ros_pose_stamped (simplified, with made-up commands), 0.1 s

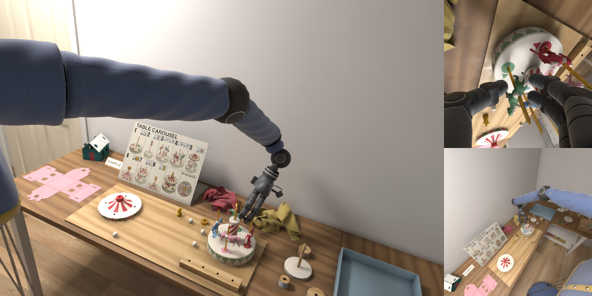R 843 -315 884, -51 15 -85, -75 -55 35, 31, tips 0 -27 176, 15 26 178, -15 26 178. Base. Camera 17 -803 1645, 71 54 -45, 65 -76 10
pose: {position: {x: 0.8428, y: -0.3153, z: 0.8839}, orientation: {x: 0.840, y: -0.468, z: -0.268, w: 0.061}}
gripper: {position: 0.0310}
thumb: {thumb_x: 0.0000, thumb_y: -0.0273, thumb_z: 0.1762}
index: {index_x: 0.0152, index_y: 0.0259, index_z: 0.1781}
middle: {middle_x: -0.0152, middle_y: 0.0265, middle_z: 0.1780}
base: {forward: 0.0000, left: 0.0000, turn_left: 0.000}

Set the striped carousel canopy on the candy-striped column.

pose: {position: {x: 0.8502, y: -0.3243, z: 0.9076}, orientation: {x: 0.841, y: -0.479, z: -0.235, w: 0.091}}
gripper: {position: 0.0311}
thumb: {thumb_x: 0.0000, thumb_y: -0.0275, thumb_z: 0.1762}
index: {index_x: 0.0152, index_y: 0.0259, index_z: 0.1779}
middle: {middle_x: -0.0152, middle_y: 0.0269, middle_z: 0.1782}
